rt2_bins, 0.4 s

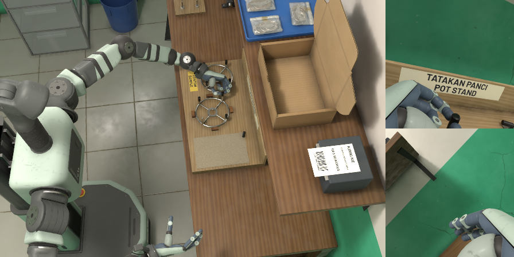R 475 -231 247, 45 89 9, 89 -44 -11, 81, tips 13 -10 103, 18 89 104, 3 90 105, -11 90 102. L 637 331 83, 24 -89 -38, -97 -24 -4, 1, tips 15 -29 90, 15 -48 91, 6 -37 57, -8 -35 51. Base. Camera 525 -617 1634, -1 46 -89, 100 -4 -3

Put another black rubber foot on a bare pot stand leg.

0 128 128 128 128 128 128 0 128 128 128 128 128 128 128 128 128 128 128 128 128 128 126 130 128 128 253 128 128 128 128 128 128 128 128 128 128 128 128 128 128 128
